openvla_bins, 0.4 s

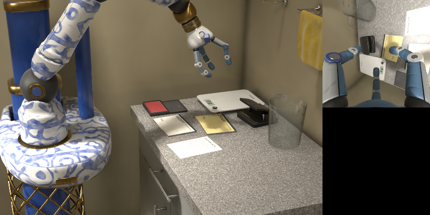R 180 -134 1786, 50 83 25, -83 39 39, 72, tips 0 -47 147, 37 21 147, -37 21 147. Camera 799, -1 -92 -39

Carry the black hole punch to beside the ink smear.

169 156 150 198 175 143 125 128 132 128 132 130 129 125 130 129
